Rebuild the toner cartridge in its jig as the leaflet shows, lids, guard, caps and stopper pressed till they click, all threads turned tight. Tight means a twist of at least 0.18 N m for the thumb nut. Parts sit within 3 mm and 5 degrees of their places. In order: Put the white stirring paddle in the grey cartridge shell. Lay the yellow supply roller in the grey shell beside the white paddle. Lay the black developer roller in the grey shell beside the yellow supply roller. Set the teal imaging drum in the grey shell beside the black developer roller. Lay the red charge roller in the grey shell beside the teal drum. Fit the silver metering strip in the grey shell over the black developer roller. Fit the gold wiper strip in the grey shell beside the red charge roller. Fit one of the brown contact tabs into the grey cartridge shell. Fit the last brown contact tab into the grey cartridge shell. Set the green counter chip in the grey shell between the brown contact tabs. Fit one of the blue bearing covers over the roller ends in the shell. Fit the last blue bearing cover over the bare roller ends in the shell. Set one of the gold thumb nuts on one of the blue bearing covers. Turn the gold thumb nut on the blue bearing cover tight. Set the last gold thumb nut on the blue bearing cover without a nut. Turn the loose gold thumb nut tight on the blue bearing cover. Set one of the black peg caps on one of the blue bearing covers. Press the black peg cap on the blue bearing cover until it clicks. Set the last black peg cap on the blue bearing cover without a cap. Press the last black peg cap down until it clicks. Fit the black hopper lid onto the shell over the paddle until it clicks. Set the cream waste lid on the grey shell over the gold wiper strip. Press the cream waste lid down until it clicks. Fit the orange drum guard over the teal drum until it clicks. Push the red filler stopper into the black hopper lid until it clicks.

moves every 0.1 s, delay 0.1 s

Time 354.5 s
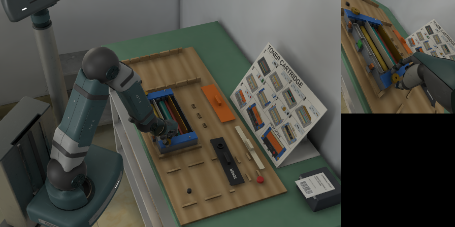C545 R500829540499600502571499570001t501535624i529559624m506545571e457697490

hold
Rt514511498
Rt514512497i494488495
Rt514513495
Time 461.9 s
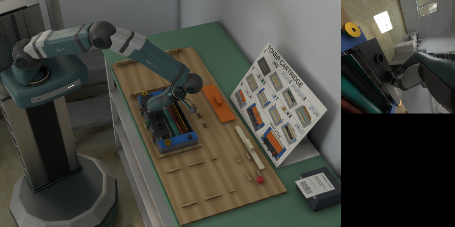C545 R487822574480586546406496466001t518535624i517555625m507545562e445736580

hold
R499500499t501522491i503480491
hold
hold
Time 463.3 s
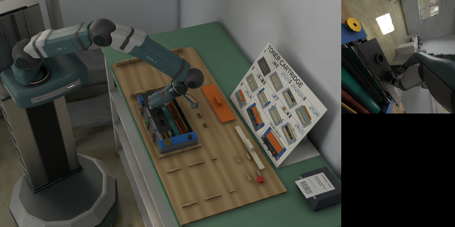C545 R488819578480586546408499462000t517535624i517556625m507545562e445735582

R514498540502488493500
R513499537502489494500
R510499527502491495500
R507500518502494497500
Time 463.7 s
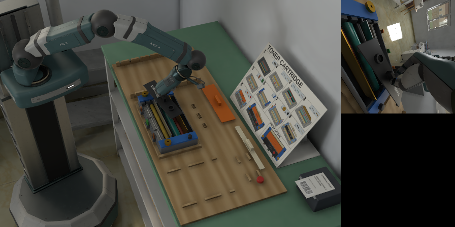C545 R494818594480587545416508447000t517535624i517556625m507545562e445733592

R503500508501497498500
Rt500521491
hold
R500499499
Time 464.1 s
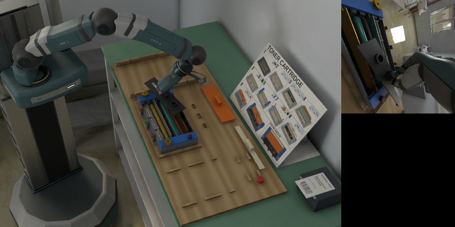C545 R495818598480587545418510443000t516535624i517556625m507545562e445733595

B500500499
B500500490
B500500472
R499500498 B500500454
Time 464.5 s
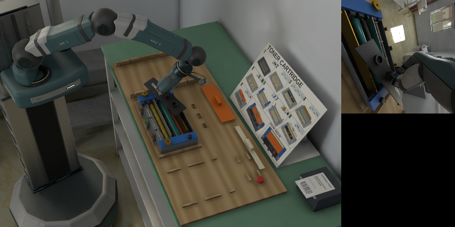C545 R495818595481587545417510445000t516535624i517556625m507545562e445733595

R499500497 B500500443
B500500440
R500499499 B500500445
B500500457
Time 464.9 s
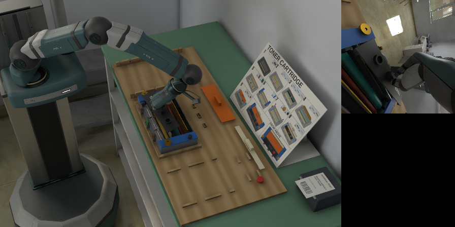C545 R491818572489587548409510460000t516535624i517556625m507545562e442733581

B500500474
R500500502 B497500491
B489500500
R500499503 B482500502
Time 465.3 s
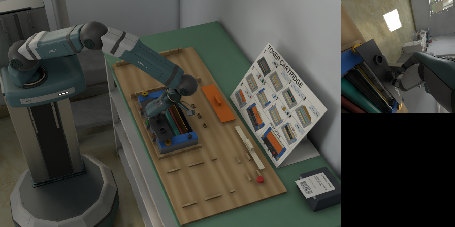C545 R488818564492587549407510466000t516535624i517556625m507545562e438733575

B483500501
hold
hold
hold
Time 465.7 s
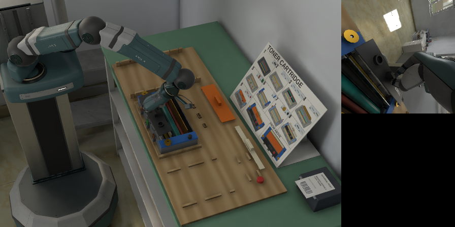C545 R486818571492587548407510465000t516535624i517556625m507545562e437733581

hold
hold
hold
Rt502521492i504479490
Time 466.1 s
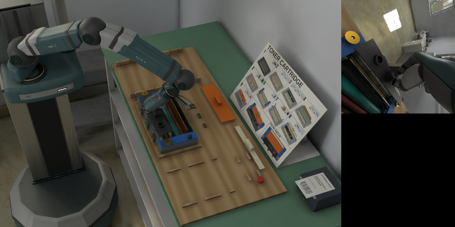C545 R486818570492587548407510466000t516535624i517556625m507545562e437733580

hold
hold
hold
R501506506499501504500
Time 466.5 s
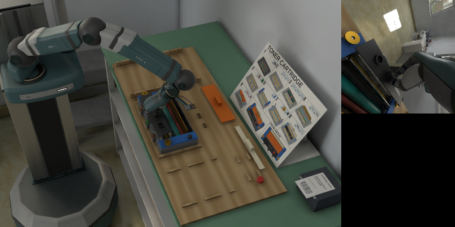C545 R486818570492587548407510466001t516535624i516555625m507545562e437733580

R502512511498501508500
R502513509499501507500
R501510503
R499505500
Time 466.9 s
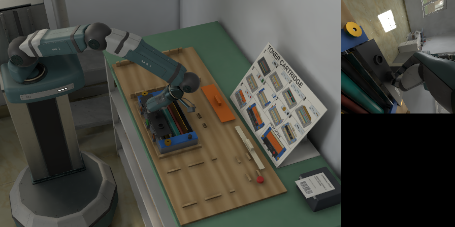C545 R487822573485587547406502467001t516535624i516555625m507545562e440739582

hold
hold
R500500500
R500502500
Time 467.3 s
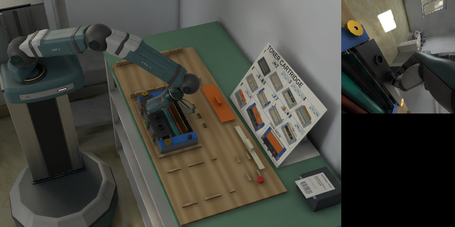C545 R486823573485587547406502467001t516535624i516555625m507545562e440740582

R500504500
R500505500
R500506500
R500506500
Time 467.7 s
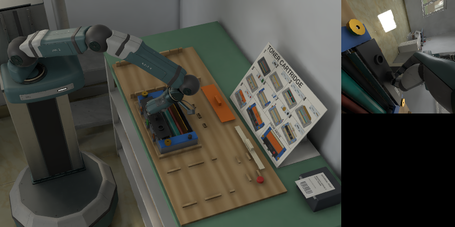C545 R487825573485587547406502467001t516535624i516555625m507545562e441741582

R500505501499500500500
R501505501
R501505500
R501507500
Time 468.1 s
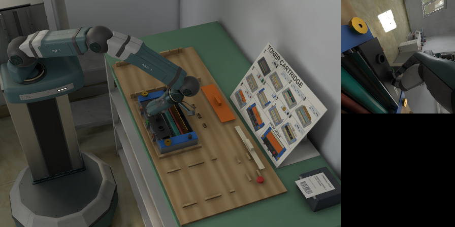C545 R487827574485587547406502467000t515535624i516556625m507545562e441742582

R501500500500500500500
hold
hold
hold
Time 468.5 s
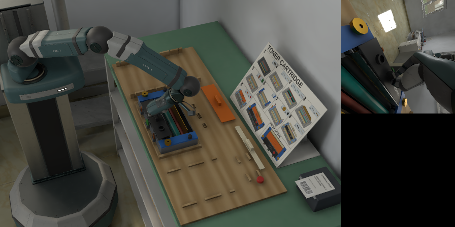C545 R487827574485587546406502467000t515535624i516556625m507545562e441743582

hold
hold
R499500500
R498500500
R498501500
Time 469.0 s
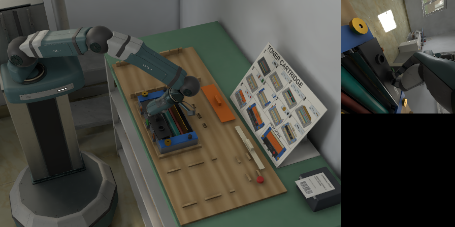C545 R487827574485587546406502467000t515535624i516556625m507545562e441742582

hold
R501500500500500501500
R504500501
hold
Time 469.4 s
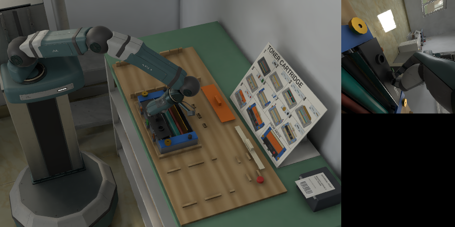C545 R487827574485587547406501467000t515535624i516556625m507545562e441743582

hold
R499501500
R498501499
hold
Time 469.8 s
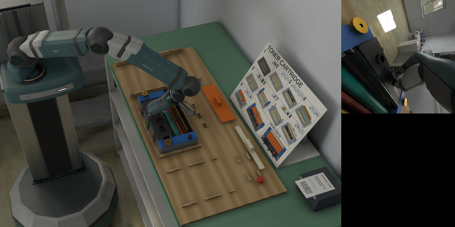C545 R487827574485587546406501467000t515535624i516556625m507545562e442743582

hold
hold
hold
R500502500
R499504500
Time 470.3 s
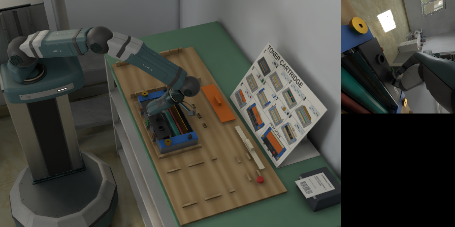C545 R487827574485587547406501467000t515535624i516556625m507545562e442743582

R499506500500500501500
R499507500
R500507500
R501500500500500500500t503519493i504477489
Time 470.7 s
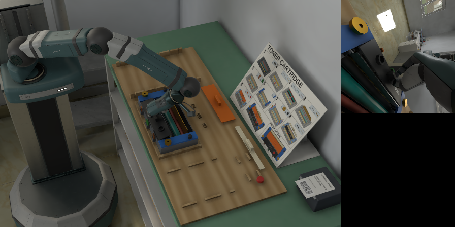C545 R487827573485587547406501467000t513536623i516556625m507545562e442744582

hold
R500501501
hold
hold
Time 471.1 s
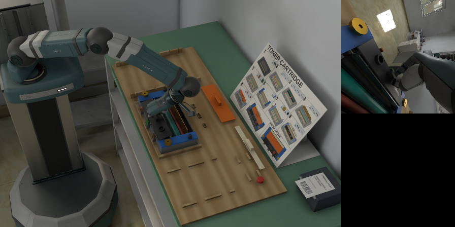C545 R487827573485587547406501467000t515536623i518556625m507545562e442744582

hold
R498502501
R497502501
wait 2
R499503501t503520493
